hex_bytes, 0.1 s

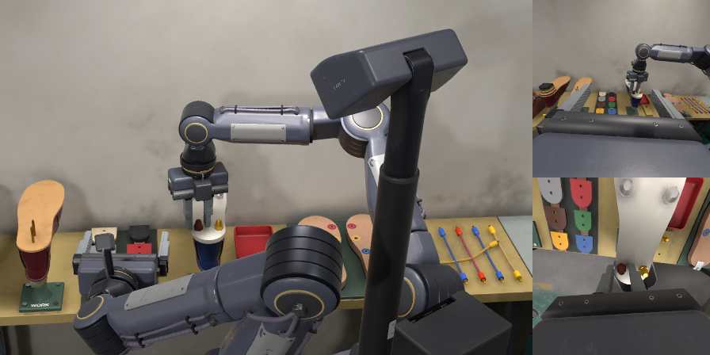R -99 1022 1469, 0 100 0, 95 0 32, 27. L -190 834 1139, -1 7 100, 100 -2 1, 110. Base. Camera 1207, 2 53 85, 100 -4 0

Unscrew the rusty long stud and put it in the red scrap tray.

80080080080280486CC0A7FF7FE804800800800000800800800
